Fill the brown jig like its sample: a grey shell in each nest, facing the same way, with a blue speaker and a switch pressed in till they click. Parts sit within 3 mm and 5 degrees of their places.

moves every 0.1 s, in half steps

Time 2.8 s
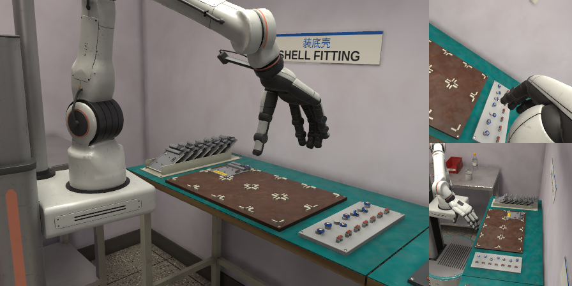C513 R543553478500600500580500559136t521485675i530648677m506649678r482650673l460647646e432456497

R498498501
B505500500
B518500500
B532500500
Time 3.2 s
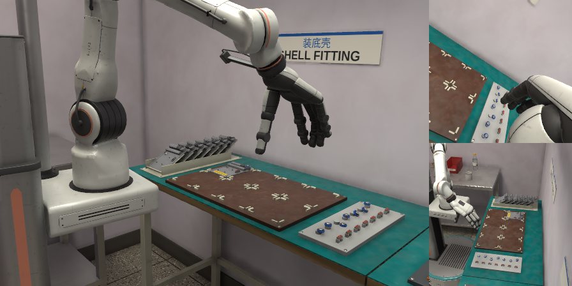C513 R546553480501600501581499559136t521484675i530648677m506649678r482650673l460647646e434456499

B537500500
R503502503 B531500500
B515500500
hold
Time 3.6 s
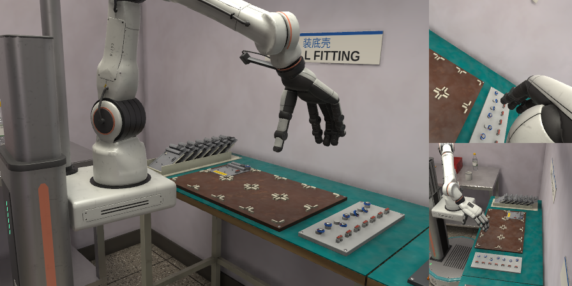C513 R556554487499600500580501559136t521484675i530649677m506649678r482650673l460647646e444456506

hold
hold
hold
hold
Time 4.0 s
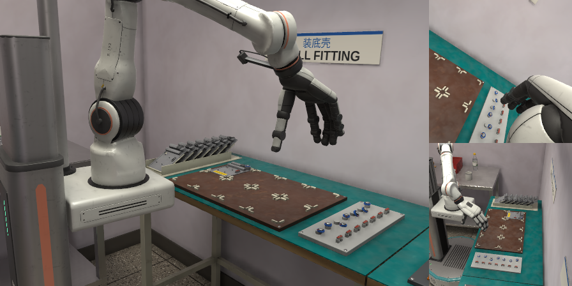C513 R555553486500600500580500559136t521484675i530649677m506649678r482650673l460647646e444456506

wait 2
Rm500499500
Ri498500500m500483501r500491501l500499501
Ri495500500m501438481r500454496l502475509
Ri493500499m502419447r502414462l507431500
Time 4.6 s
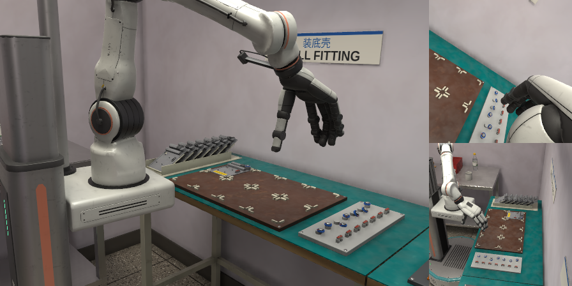C513 R555553487500600500580500559131t521484675i528648677m506625677r482634674l461641649e444456506

Ri494500499m503437436r503423433l510412463
Rm502474453r503458429l507439435
Rr501491459l503478442
Rm500498491r501499486l500499472
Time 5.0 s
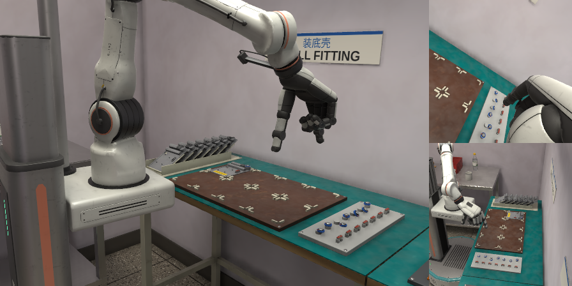C513 R555553487500600500581500559099t521484675i522648676m509562612r486557598l469555594e444456506

Rm500500493r500500497l501500495
Rr500500497l501500497
hold
Ri500498501l500501497
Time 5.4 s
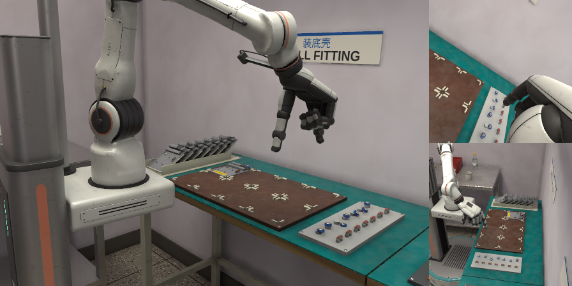C513 R555553487500600500580500559100t521484675i522648676m509562605r486557594l470555586e444456506

R496502511501502504500t500506501i499487502
R492508528505504509500t500511501i499482502
R485516551507508518500t500512501
R479522569510512525500t500512500i500496500
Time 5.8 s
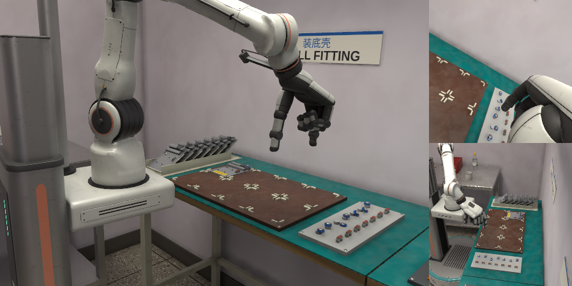C513 R553555492493600503582504557081t522495676i521631678m509562605r486557593l469556585e444456506

R475522580510516531500t500507501i501494501l501500499
R472522580508516532500t500522502i501478501m500500496r500501497l501500497
R468522581505516532500t500504500i500498500m501500500r500501500l501500500
R465522577505516532500t500515500i500490500m500500498r500501498l500500498
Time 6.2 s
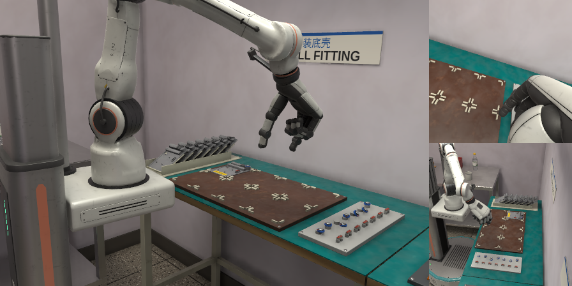C513 R546560510470595511585522547056t522512678i522616679m509562603r486557592l470556583e446456508

R462522577502518532500t500491499i500514499m500500503r500500502l500500502
R461522576498518530500t500492499i500509499l500500501
R459520577496518529500m500500502
R458520575493520529500
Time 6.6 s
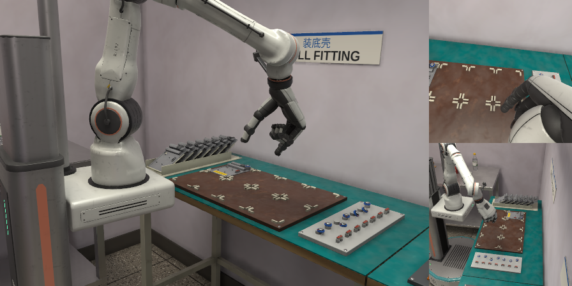C513 R536565527451586515584542535071t521504677i521630678m509562606r486557593l469556585e447456509

R455522575490520529500
R451522573486520527500
R452518570483520524500
R449514573481522521500
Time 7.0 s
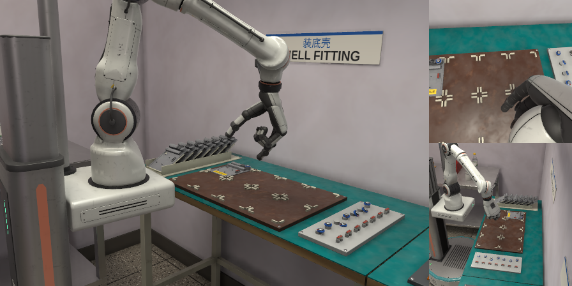C513 R525569543436576515577561517072t522503677i521630678m509562606r486557594l469556585e448456512

R444508574479522515500
R440502575476522509500
R436498573474522503500
R437496572473522499500
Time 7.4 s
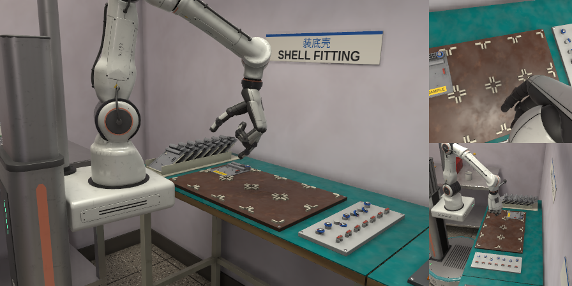C513 R512570559433573512573568492072t522503677i521630678m509562606r486557594l469556585e443456514

R438496569475522495500
R436496567477522491500
R437496565477522485500
R438496563481522480500
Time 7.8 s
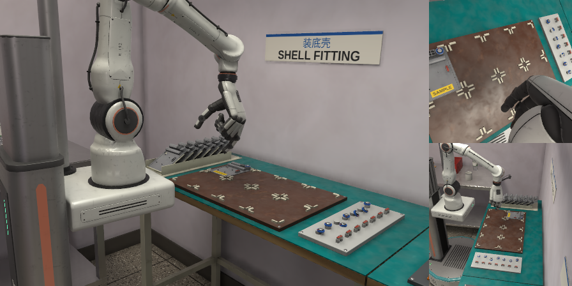C513 R498570573442581508575557467072t522503677i521630678m509562606r486557594l469556585e437455514

R440496559487520477500
R442496558490518475500
R445496555491518474500
R448498553496518473500
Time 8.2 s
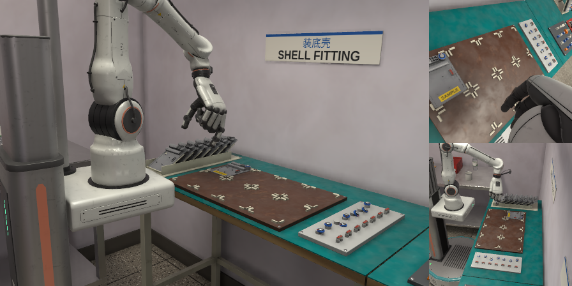C513 R486570586461592506579537451072t522503677i521630678m509562606r486557594l469556585e435455513

R448498553502516470500
R448500550504514471500
R450502549507514471500
R451504550509514470500
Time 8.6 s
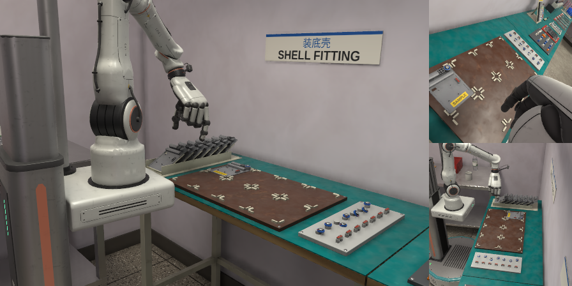C513 R476570597485598511580518442072t522503677i521630678m509562606r486557594l469556585e435455515

R452504549512512470500
R451508548514512470500
R450512549516510472500
R450518549517508473500
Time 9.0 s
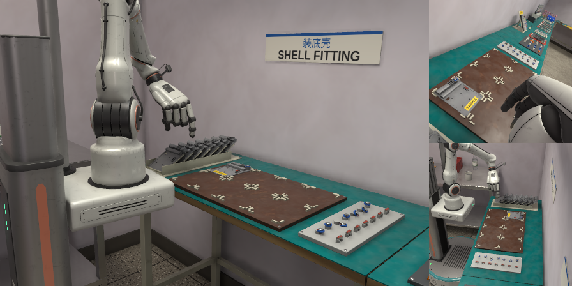C513 R466572609511597520577504436072t522503677i521630678m509562606r486557594l469556585e433456524

R448526547518508472500
R445536547520506471500
R452536539517504476500
R464532529512502483500
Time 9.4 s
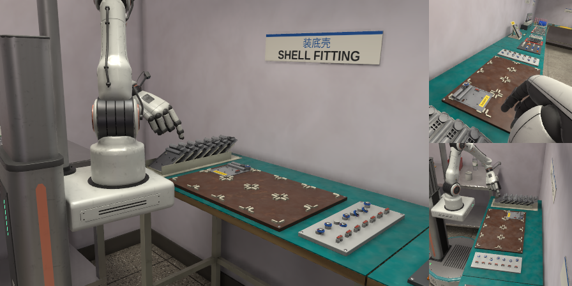C513 R457577619531590530574497433072t522503677i521630678m509562606r486557594l469556585e427460540

R480522516508500491500
hold
hold
hold
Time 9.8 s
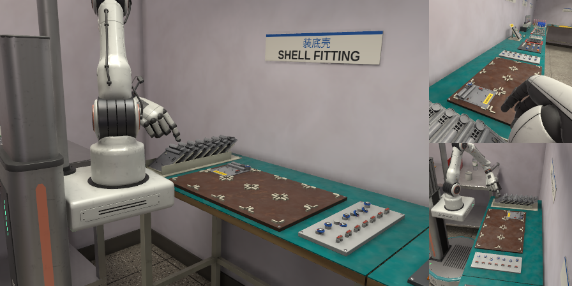C513 R454581622537587534573495432072t522503677i521630678m509562606r486557594l469556585e424462544

hold
R500500497500500500500
R502502499
R505512506
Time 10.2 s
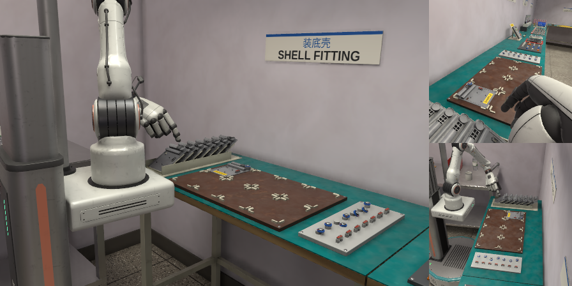C513 R454581622537587534573495432072t522503677i521630678m509562606r486557594l469556585e424462544

R511524514
R516538523
R520548530
R519546526
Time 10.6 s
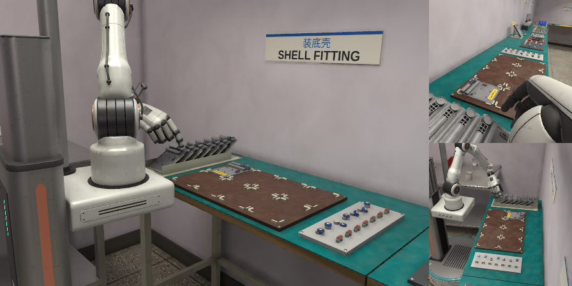C513 R457589627537587533573495432072t522503677i521630678m509562606r486557594l469556585e424466553

R517536517
R512524511
R508516506
R504508502
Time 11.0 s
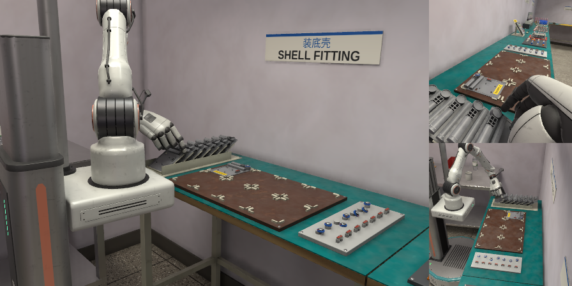C513 R459596630537587533573495432072t522503677i521630678m509562606r486557594l469556585e424470558

hold
hold
R500498497498500501500
hold
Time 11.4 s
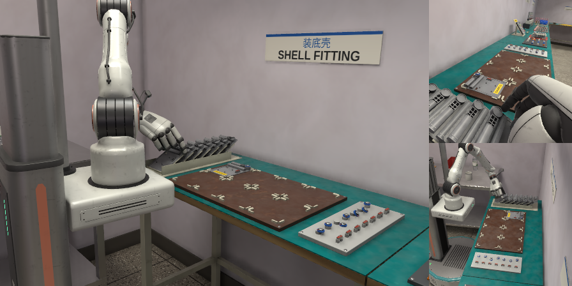C513 R459596630537587533573495432072t522503677i521630678m509562606r486557594l469556585e424470558

R502498499t500504500i500496500
Rt500506500i500495500
Ri500495500
Rt500505500i500495500
Rt500502500i500498500
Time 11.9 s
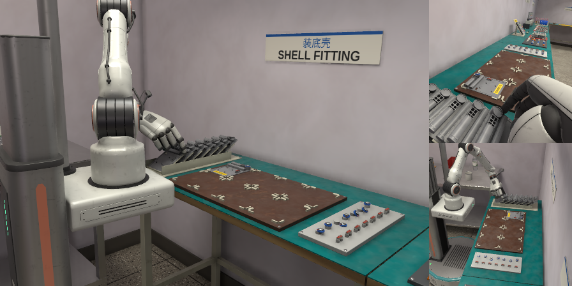C513 R459596630537587533573495432065t522507676i521625678m509562606r486557594l469556585e424470558

Rt500507500i500493500m500500498r500500498l501500498
Rt500508501i500493501m500500496r500500496l501501496
Rt500510500i500490500m500499495r500500496
Rt500511500i501490500m500500495r500500496l500500496
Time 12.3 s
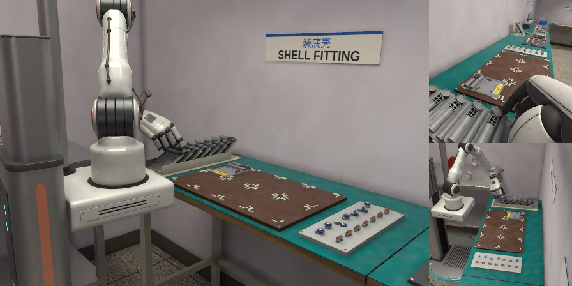C513 R459596630537587533573495432060t522510677i521622678m509561601r486557590l470556581e424470558

Rt500512500i501489500m500500495r500501496l500500497
Rt500513500i501488500m500500496r500501496l500501497
R503498500t500514500i501487500m500500496r500501497l501501497
R511488507t500515500i501486500m500501497r500501497
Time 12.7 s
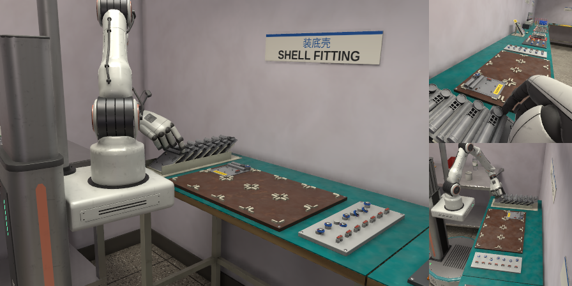C513 R460596630537587532573494432059t521511677i521621678m509562596r486558585l470557577e424470559

R522474518t501516499i501485499m500501497r500501497l500501498
R539460532t501517499i501484499m500501497l500501498
R551450544t501518499i501483499m500501497r499501498l500501498
R558446549t501519499i502482500r499502498
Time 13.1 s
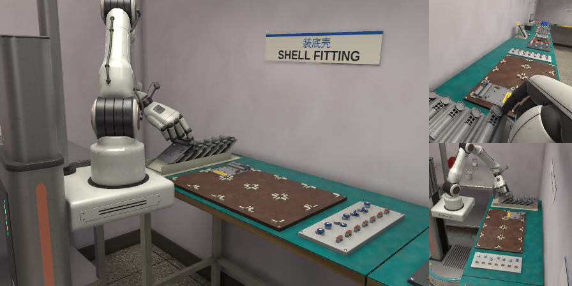C513 R468587639536587533573495432060t521511677i521621678m509563592r486559582l469558575e427469558

R551444541t501520499i502481500m500501498r499502498l500501498
R534444516500500500500
R517454486497500503500i501480499m500500498r500501498
R520478452494500508500
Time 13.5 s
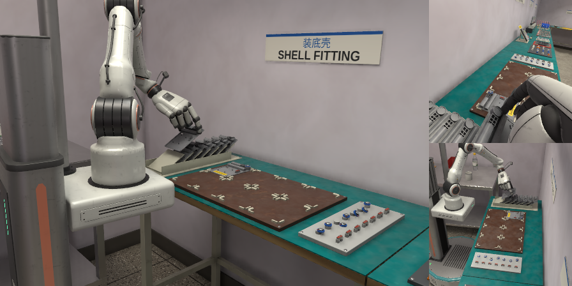C513 R475577641535589531573495432060t521511677i522621678m509564590r485561581l469559573e431467555

R530504429489500514500
R540518413482500520500
R543520408481500521500
R545522404481500521500
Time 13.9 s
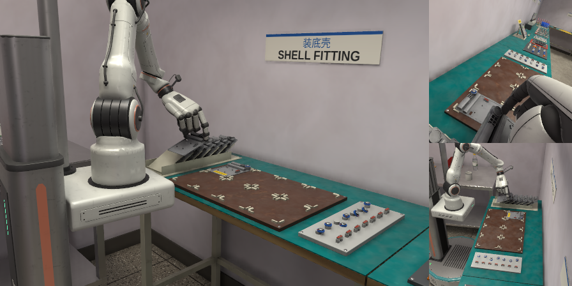C513 R483581621520596519574498433060t521511677i521621678m509564589r486561580l469559573e436462545

R544522402479500522500
R544522405478502521500
R542528409478502521500
R536546421483500517500
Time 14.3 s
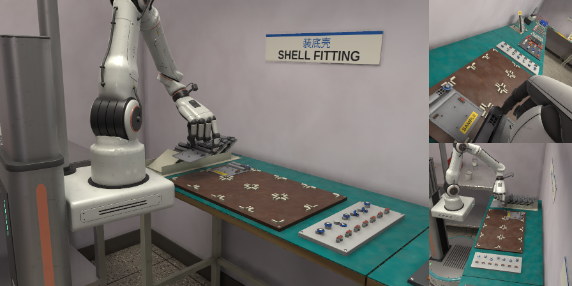C513 R492588601504600505574500433060t521511677i521621678m509564589r486561580l469559573e440460538

R527560442486500511500
R515554467491502505500
R506540488496502501500
R500518497
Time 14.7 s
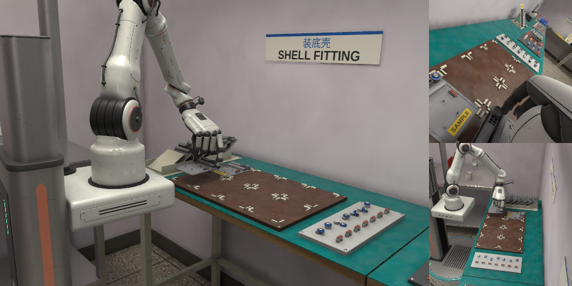C513 R494598595500600500574500433060t521511677i521621678m509564589r486561580l469559573e444462542

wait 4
R500498497
hold
hold
R500500497
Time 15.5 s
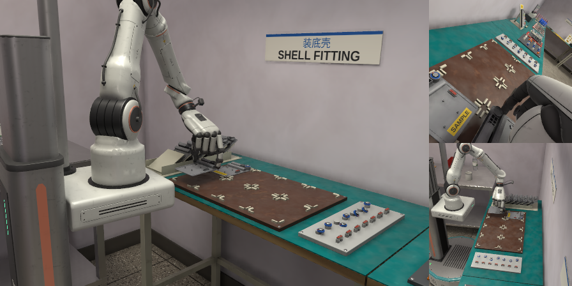C513 R494598595500600500574500433060t521511677i521621678m509564589r486561580l469559573e444462543

R499516498498500501500
R500534500497500503500
R500542503496500501500
R498540501t502520499i501481499l501500499
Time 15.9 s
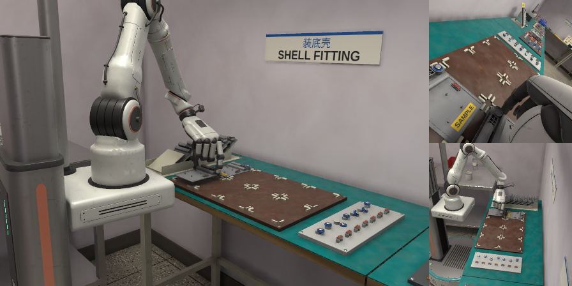C513 R494606595499600497574498433060t521511677i521621678m509564589r486561580l469559573e446464548

R499530498498502501500
R500516497
R500506497
hold
